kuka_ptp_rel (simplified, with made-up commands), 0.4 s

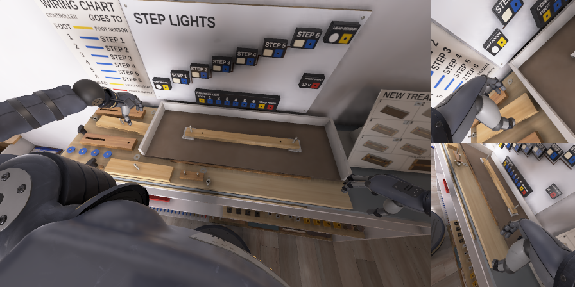R joints 14 82 -26 123 92 -50 -25, 408 -291 993, 1 0 -100, 57 82 0, 60, tips 15 9 124, 24 84 125, 6 84 125, -10 40 66, -21 39 60. L joints 101 108 -115 116 54 -48 34, 388 543 983, -2 10 -99, -97 -25 0, 67, tips 15 -5 124, 23 -88 125, 6 -88 126, -10 -40 66, -21 -39 59. Torso joints 770. Base. Head 26 56. Camera 113 31 1469, 50 25 -83, 44 -90 0

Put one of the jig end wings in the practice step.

R: PTP_REL {A1 -3.38, A2 6.36, A3 -0.08, A4 -1.21, A5 8.95, A6 4.48, A7 -9.47}
R: GRIP(59.9)
L: PTP_REL {A1 -4.40, A2 1.36, A3 0.04, A4 -11.51, A5 9.73, A6 10.28, A7 -15.40}
L: GRIP(67.9)
